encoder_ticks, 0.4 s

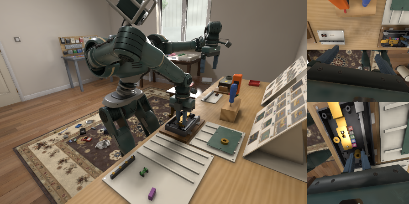R joints 106 17 -126 107 -83 57 173, 395 -57 47, 1 0 -100, 100 0 1, 19. L joints 89 55 -68 113 -81 110 -132, 401 237 246, -1 0 -100, -22 -98 0, 110. Torso joints 378. Base. Camera 699 -649 454, -57 71 -42, 79 61 -3
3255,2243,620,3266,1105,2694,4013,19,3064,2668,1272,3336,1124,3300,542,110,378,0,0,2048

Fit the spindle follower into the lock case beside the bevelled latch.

3249,2239,618,3262,1101,2695,3996,0,3064,2668,1272,3336,1124,3300,542,110,378,0,0,2048
